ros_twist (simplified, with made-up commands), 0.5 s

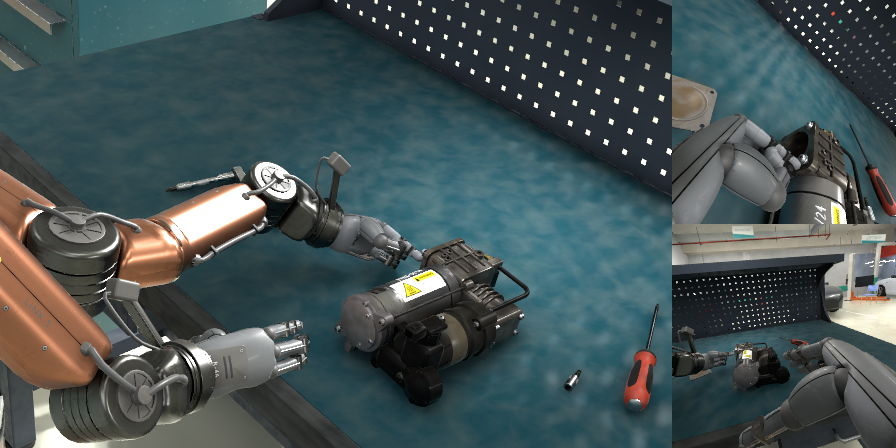R 502 -85 177, -4 86 -51, 97 15 17, 81, tips 13 -10 103, 18 89 104, 3 90 105, -11 90 102. L 680 258 64, 89 -41 -18, -29 -84 46, 0, tips 18 -37 67, 15 -38 103, 5 -37 62, -9 -34 55. Camera 592 -945 874, -1 84 -54, 99 8 9

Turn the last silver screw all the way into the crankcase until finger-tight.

right_twist: {linear: {x: 0.003, y: 0.003, z: 0.000}, angular: {x: 0.00, y: 0.00, z: 0.00}}
right_gripper: {position: 0.081}
right_thumb: {thumb_x: 0.000, thumb_y: 0.000, thumb_z: 0.000}
right_index: {index_x: 0.000, index_y: 0.000, index_z: 0.000}
right_middle: {middle_x: 0.000, middle_y: 0.000, middle_z: 0.000}
right_ring: {ring_x: 0.000, ring_y: 0.000, ring_z: 0.000}
left_twist: {linear: {x: 0.016, y: 0.012, z: 0.023}, angular: {x: 0.00, y: 0.00, z: 0.00}}
left_gripper: {position: 0.000}
left_thumb: {thumb_x: 0.000, thumb_y: 0.000, thumb_z: 0.000}
left_index: {index_x: 0.001, index_y: 0.000, index_z: -0.002}
left_middle: {middle_x: 0.000, middle_y: 0.000, middle_z: 0.000}
left_ring: {ring_x: 0.000, ring_y: 0.000, ring_z: 0.000}
